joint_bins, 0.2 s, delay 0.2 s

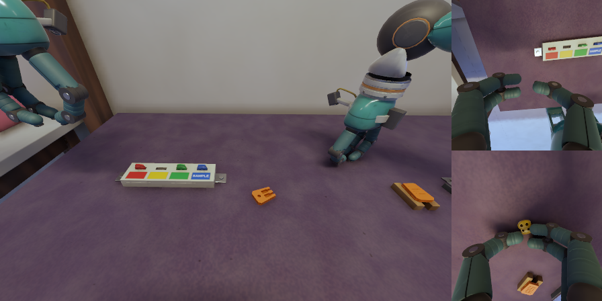R joints 70 59 -72 91 -102 74 -72, 495 -262 2, 3 -2 -100, 50 -86 3, 7, tips 0 -14 130, 12 13 131, -12 8 130. L joints 76 71 -64 115 -91 87 -40, 416 240 132, -1 0 -100, -18 -98 0, 16, tips 0 17 130, 12 -16 130, -12 -16 130. Torso joints 475. Base. Head 0 36. Camera 195 0 243, 81 0 -59, 0 -100 0

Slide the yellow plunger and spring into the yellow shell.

128 128 128 128 128 128 128 0 128 128 128 128 128 128 128 128 128 128 128 128 128 128 128 128 33 128 128 128 128 128 128 128 128 128 128 128 128 128 128 128
